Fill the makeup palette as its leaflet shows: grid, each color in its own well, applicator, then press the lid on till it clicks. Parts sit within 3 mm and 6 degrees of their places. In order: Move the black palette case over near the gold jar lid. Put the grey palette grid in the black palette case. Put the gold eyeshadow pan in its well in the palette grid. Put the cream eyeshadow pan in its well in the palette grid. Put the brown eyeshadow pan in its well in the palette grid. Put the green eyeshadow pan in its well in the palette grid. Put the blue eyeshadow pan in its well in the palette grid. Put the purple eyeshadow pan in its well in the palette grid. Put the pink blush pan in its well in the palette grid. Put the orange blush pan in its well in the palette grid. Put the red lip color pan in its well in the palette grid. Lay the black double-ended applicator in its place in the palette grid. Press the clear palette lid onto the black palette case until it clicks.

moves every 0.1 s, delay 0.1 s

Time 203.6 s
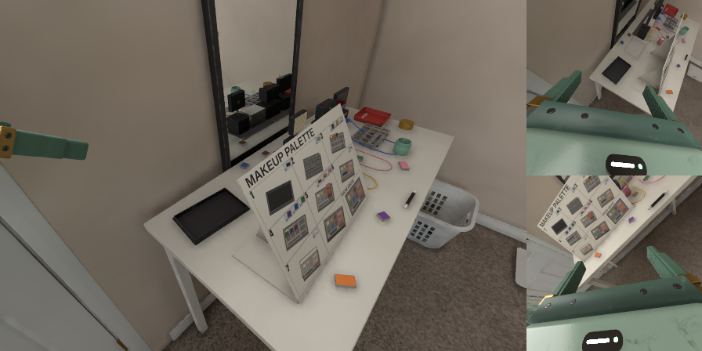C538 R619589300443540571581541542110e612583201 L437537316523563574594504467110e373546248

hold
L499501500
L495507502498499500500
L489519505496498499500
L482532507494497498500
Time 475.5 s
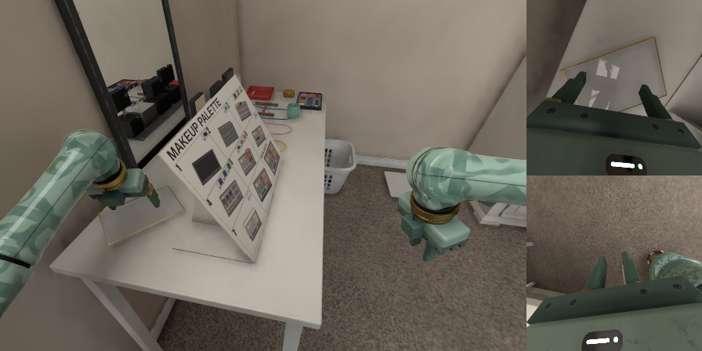C538 R584609328527596506522500402028e626541282 L423613364497594533600500508095e414574276

L506498502 B500501504
L504499501 B500501503
hold
hold
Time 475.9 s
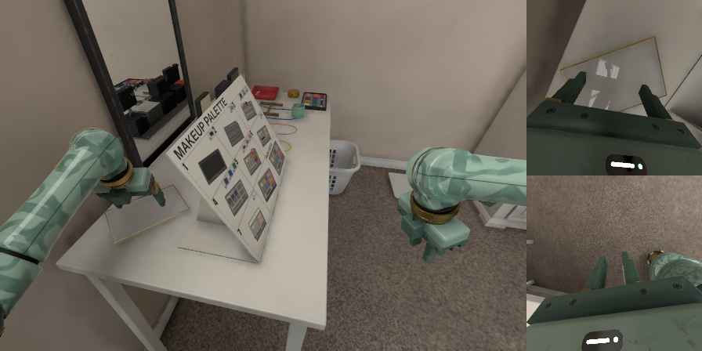C538 R584609328527596506522500402028e626541282 L426613365497594533600500507095e416574277

hold
hold
hold
L499501499
L499502499501499500500
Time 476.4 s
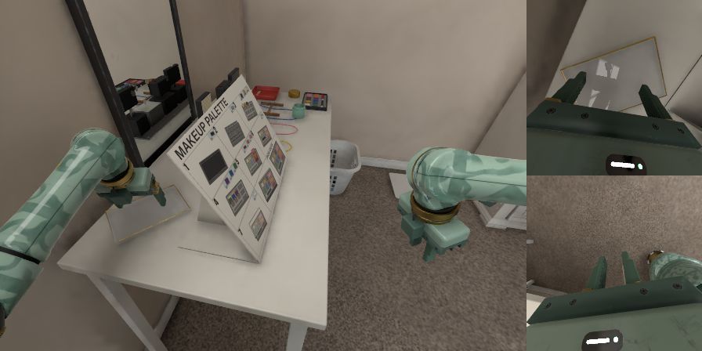C538 R584609328527596506522500402028e626541282 L426613366498594533600500507095e416573277

L498503498
L498504498501499500500
L498505499501499500500
L499505499
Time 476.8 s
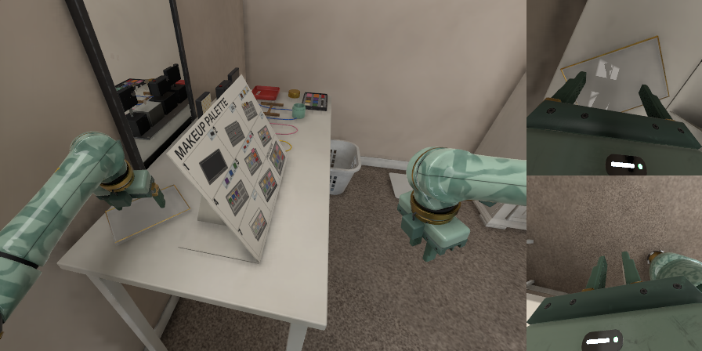C538 R584609328527596506522500402028e626541282 L425614365497594534600500508095e415575276

L500505499
L500505499
L500505500
L500504500
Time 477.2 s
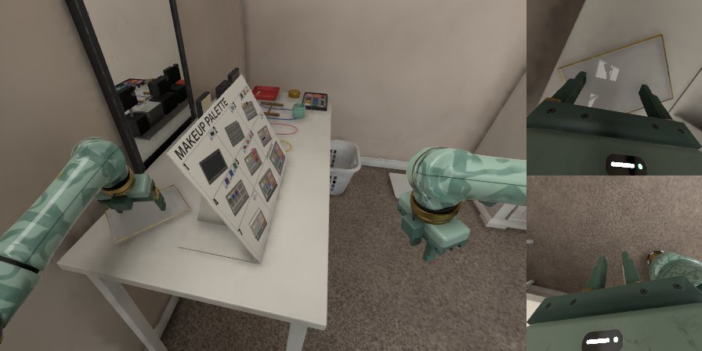C538 R584609328527596506522500402028e626541282 L425617365497594534600500508095e415576275

L500499500
hold
hold
hold
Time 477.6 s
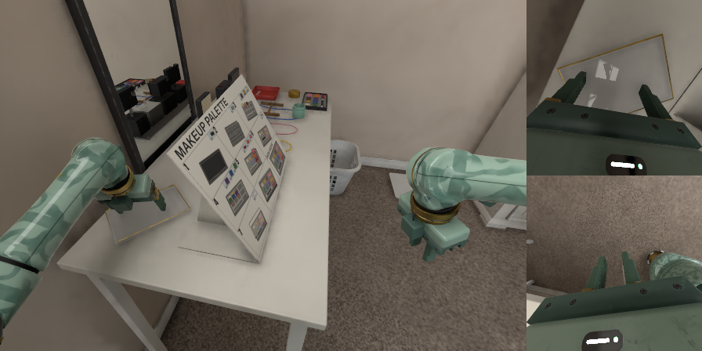C538 R584609328527596506522500402028e626541282 L425617365497594534600500508095e415576275

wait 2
L500500499
L500502496500502500500
L499504493500503500500
L498505491499505500500
